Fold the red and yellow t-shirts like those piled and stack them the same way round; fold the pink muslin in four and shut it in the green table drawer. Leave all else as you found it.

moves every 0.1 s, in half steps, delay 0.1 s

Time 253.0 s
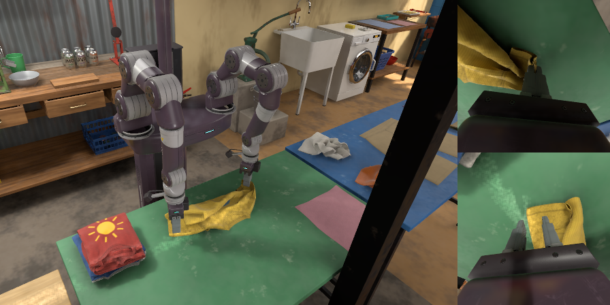C533 R466716460500600500476500597035e460590467 L532720530500600500538500592003e542594519

R499500502500500500500
hold
hold
hold
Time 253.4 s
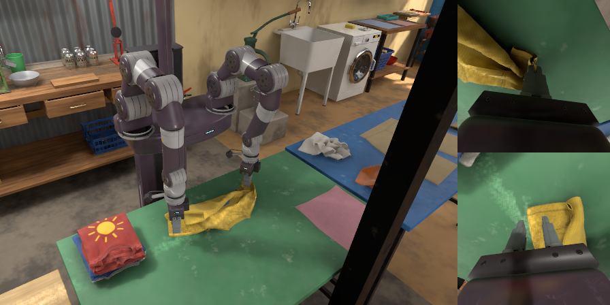C533 R466717460500600500476500597035e461590467 L532720530500600500538500592003e542594519

R500506500
R500514500500502500500
R499518502
R500518500
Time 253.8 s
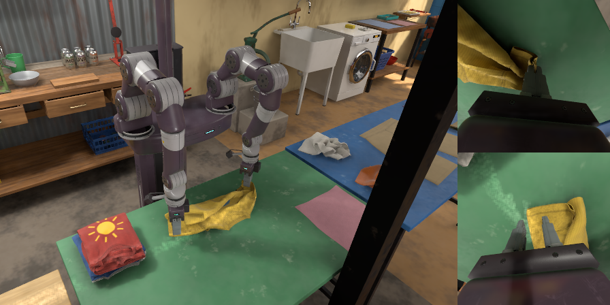C533 R466719460500600500476500597035e461592467 L533720530500600500538500592003e542594519

R500518500
R500516500498502500500
R499510502
hold
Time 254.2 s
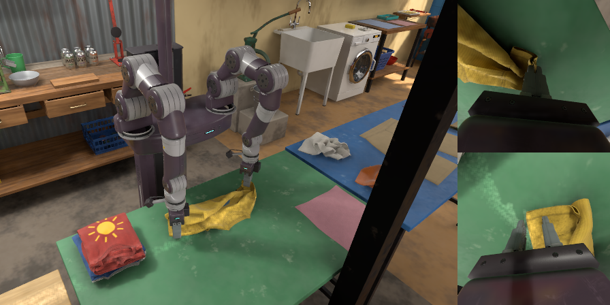C533 R466723460500600500477500597035e462596465 L533720530500600500538500592003e542594519

hold
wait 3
R500498502500500500500
hold
hold
